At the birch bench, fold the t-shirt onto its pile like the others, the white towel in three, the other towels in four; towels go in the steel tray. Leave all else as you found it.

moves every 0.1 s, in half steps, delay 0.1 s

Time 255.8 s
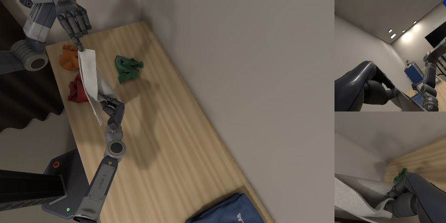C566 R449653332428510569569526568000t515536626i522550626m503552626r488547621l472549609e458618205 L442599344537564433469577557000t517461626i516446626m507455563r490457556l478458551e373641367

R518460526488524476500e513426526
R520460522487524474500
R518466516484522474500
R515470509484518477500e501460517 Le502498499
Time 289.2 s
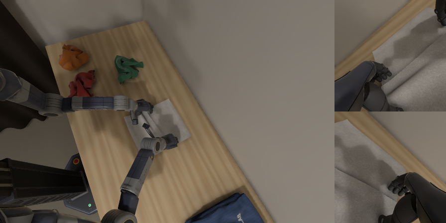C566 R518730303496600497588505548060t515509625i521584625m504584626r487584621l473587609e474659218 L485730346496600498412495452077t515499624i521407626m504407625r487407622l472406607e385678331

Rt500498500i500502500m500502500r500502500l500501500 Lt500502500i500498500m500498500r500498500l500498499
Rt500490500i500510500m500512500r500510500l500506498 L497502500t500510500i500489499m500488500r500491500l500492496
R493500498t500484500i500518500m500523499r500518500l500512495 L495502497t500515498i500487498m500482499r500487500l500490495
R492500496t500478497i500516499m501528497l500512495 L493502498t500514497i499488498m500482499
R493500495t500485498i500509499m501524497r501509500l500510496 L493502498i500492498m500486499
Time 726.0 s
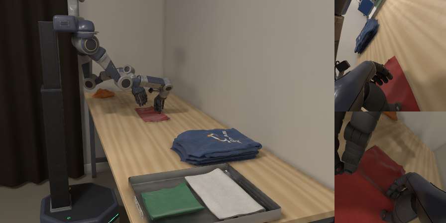C516 R485640754500600501461499592030t515522625i521566626m504568626r487566622l472567609e434578691 L453624741522597509461501592054t515488624i521419625m504419625r488418622l473416609e364596780

Rt500507500i500494500m500494500r500495500l500495500
Rt500507500i500494500m500494500r500494500l500495500
R497504497t500508500i500494500m500495500r500494500l500495500
Rt500509499i500493499m500494499r500494500l500495500
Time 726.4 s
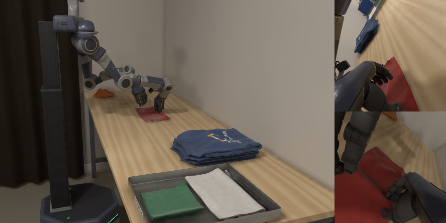C516 R485640754500600501461499592020t515526625i521560626m504561626r487559622l472561609e434578691 L453624741522597509461501592054t515488624i521419625m504419625r488418622l473416609e364596780

Rt500503499i500493500m500494500r500494500l500495500
Ri500493500m500495500r500494500l500495500
R496504499i500494499m500495500r500494500l500495500
Ri500492498m500494500r500494500l500495500
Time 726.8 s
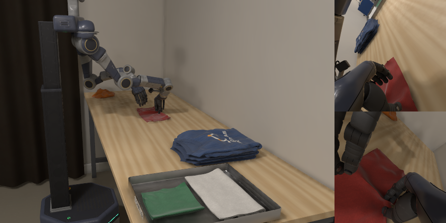C516 R485640754500600501461499592012t515527625i521553626m504555626r487551622l472555609e434578691 L453624741522597509461501592054t515488624i521419625m504419625r488418622l473416609e364596780

Rm500495500l500495500
Rm500495500l501496500
Rt500506499i499498499m500499499
Rt501511498i499496499m500498499
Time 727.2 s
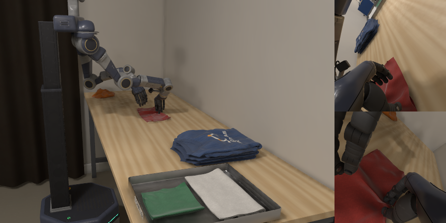C516 R484640754500600501461499592008t515527625i522549625m504550626r487547622l473550609e434578691 L453624741522597509461501592054t515488624i521419625m504419625r488418622l473416609e364596780

R497506497t501516497i499494498m500497499l500499500
Rt501516496i499492497m500496498
hold
Rm500496498
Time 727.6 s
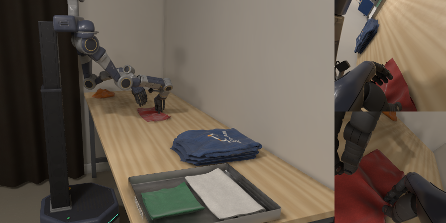C516 R484640754500600501461499592003t514531624i521550625m504550625r487547622l472549609e434578691 L453624741522597509461501592054t515488624i521419625m504419625r488418622l473416609e364596780

R498504496i499492497
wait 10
R497506497
hold
hold
R498504496
hold
hold
hold
hold
R497496497
R497488497499498499500
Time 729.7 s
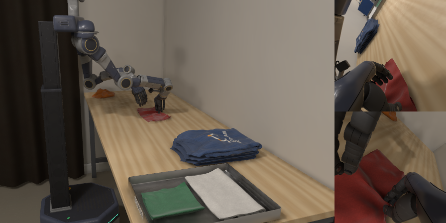C516 R484640754499600501461499592003t514532624i521550625m504549625r487547622l472549609e434578691 L453624741522597509461501592054t515488624i521419625m504419625r488418622l473416609e364596780

R497480497
R497474497
R497472497
R497470500
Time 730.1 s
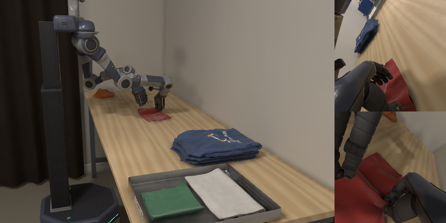C516 R484636754500600500460500592002t514532624i521548625m504549625r487547622l473549609e433579691 L453624741522597509461501592054t515488624i521419625m504419625r488418622l473416609e364596780

R497468500
R499470499
R497482497
R499492499
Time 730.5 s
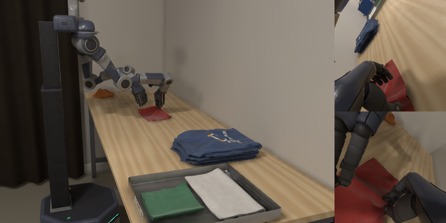C516 R484630754500600500460500592002t514532624i521548625m504549625r487547622l473549609e433579691 L453624741522597509461501592054t515488624i521419625m504419625r488418622l473416609e364596780

hold
hold
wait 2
L511508503499500507500t500494500i500505500m500505500r500505500l500505500
L521516506496500513500
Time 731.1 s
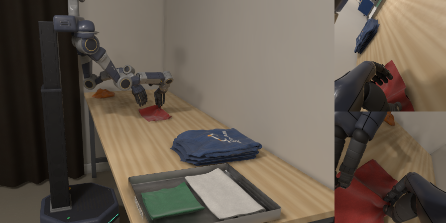C516 R484629754500600500460500592002t514532624i521548625m504549625r487547622l473549609e433579691 L454624741522597509461501592054t515488624i521419625m504419625r488418622l473416609e366596782

L524518506495500514500i500505500m500505500r500505500l500505500
L521520504495498514500t500496500i500505500m500504500r500505500l500505500
L514520502495498511500m500503500
L508520500497500506500t500501500i500500501m500501500
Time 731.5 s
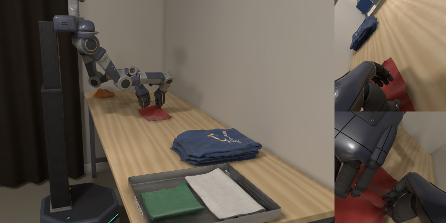C516 R485629754500600500460500592002t514532624i521548625m504549625r487547622l473549609e433579691 L459629742510599505460499592041t515482624i521425625m504426625r488425622l473423609e374592787

L504522498499500504500t500496500i500502500m500502500
L503522500499500504500t500498500i500501500m500501500
L503522500497500503500t500497500i500503499
L501520499t499500500i501500500
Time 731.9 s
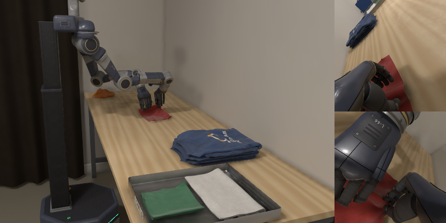C516 R484629754500600500460500592002t514532624i521548625m504549625r487547622l473549609e433579691 L460634743507600504461499592037t515479624i521427625m504427625r488426622l473425609e376592787

L499518499499500501500i500499500
L497516497i500499500
L499516499
L499514499500500503500
